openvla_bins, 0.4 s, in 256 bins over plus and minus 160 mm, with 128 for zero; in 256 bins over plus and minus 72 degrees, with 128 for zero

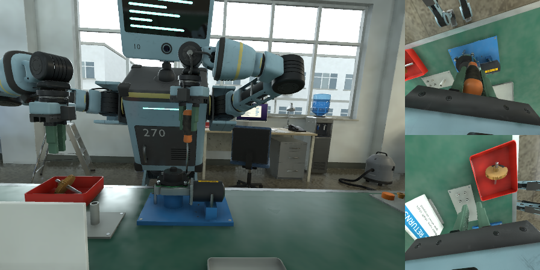R -392 35 553, -4 99 14, -3 -14 99, 19. L -44 -26 635, -4 99 15, 90 10 -43, 29. Base. Camera 318, 4 -99 -15

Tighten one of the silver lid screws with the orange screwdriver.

128 128 128 128 128 128 44 129 128 126 126 211 141 1 128 128 128
